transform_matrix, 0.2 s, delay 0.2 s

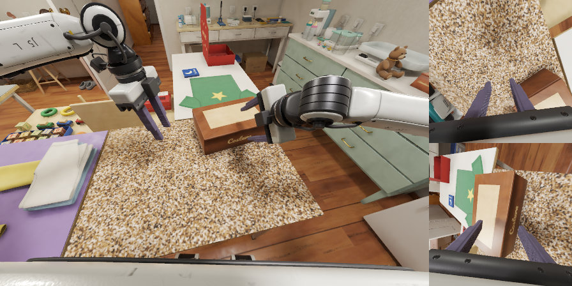R 507 -106 154, 62 23 -75, -70 -26 -66, 90. L 465 172 161, -2 -14 -99, 99 -16 0, 46. Base. Head 1 50. Camera 147 2 479, 64 1 -77, 2 -100 0
right matrix: 0.348 -0.703 0.620 0.507 -0.937 -0.259 0.233 -0.106 -0.004 -0.662 -0.749 0.154; gripper: 0.090
left matrix: 0.157 0.987 -0.022 0.465 0.978 -0.159 -0.139 0.172 -0.140 0.001 -0.990 0.161; gripper: 0.046
base: 0.000 0.000 0.000
head: 0.019 0.873

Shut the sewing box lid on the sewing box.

right matrix: 0.349 -0.833 0.429 0.486 -0.937 -0.307 0.165 -0.113 -0.006 -0.460 -0.888 0.209
left matrix: 0.157 0.987 -0.020 0.465 0.978 -0.158 -0.138 0.172 -0.139 0.002 -0.990 0.161
head: 0.016 0.873
